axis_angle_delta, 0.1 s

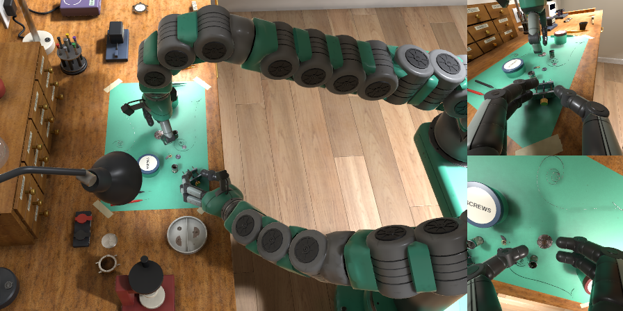R 842 -282 921, 5 0 -100, 36 -93 2, 38, tips 0 -32 131, 12 23 131, -12 23 131. L 762 -138 922, 44 -81 -39, -90 -39 -20, 27, tips 0 22 145, 12 -18 144, -12 -27 147. Camera 789 461 1951, -10 -53 -84, -99 13 3

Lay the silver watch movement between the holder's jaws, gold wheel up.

right position: 0.0 0.0 -0.8; rotation: 0.09 1.00 0.00 0.4; gripper: 3.0; thumb: 0.0 0.7 -0.1; index: 0.0 -0.2 0.0; middle: 0.0 -0.1 0.0
left position: 0.0 0.0 0.0; gripper: 1.4; thumb: 0.0 -0.2 0.0; index: 0.0 -0.3 0.1; middle: 0.0 0.7 -0.1
